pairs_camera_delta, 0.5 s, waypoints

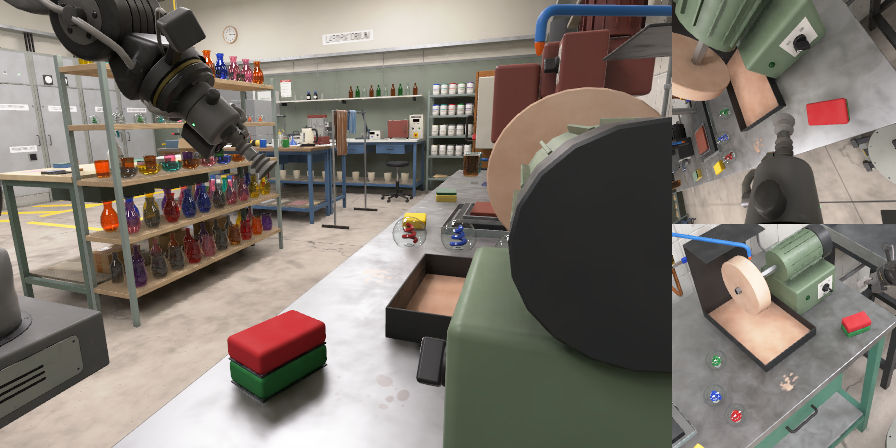R -64 -50 409, 72 69 6, -54 62 -57, 40. Camera 257, -2 -97 -23

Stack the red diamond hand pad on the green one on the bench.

position x=+0 y=-13 z=-3 rotation rx=-0.8 ry=+1.7 rz=-4.7
